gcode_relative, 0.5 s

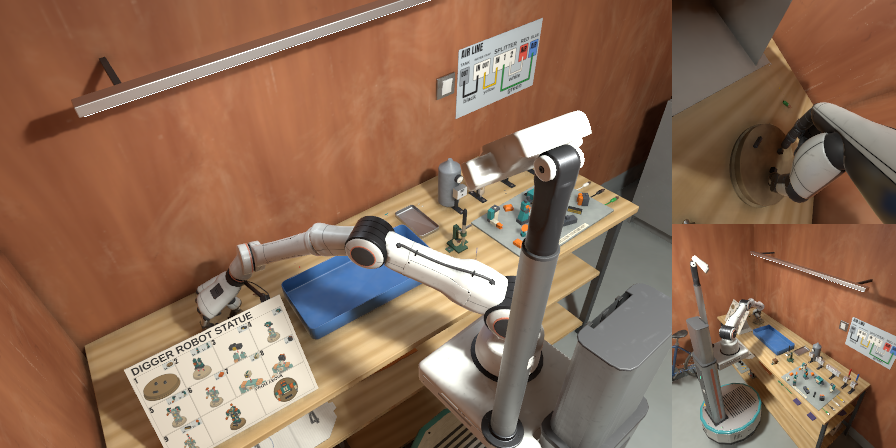R 752 499 45, 34 -2 -94, 7 100 1, 31, tips 21 30 176, 21 104 178, 9 61 105, -14 57 94, -30 56 85. Base. Camera -339 650 1251, 66 -37 -65, -58 -81 -12

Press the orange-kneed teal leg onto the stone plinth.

G91 G1 X-0.3 Y0.4 Z-1.1 A0.0 B0.0 C0.0 S28.3
M100 (thumb) 0.3 1.5 0.7
M100 (index) 0.3 -9.1 0.2
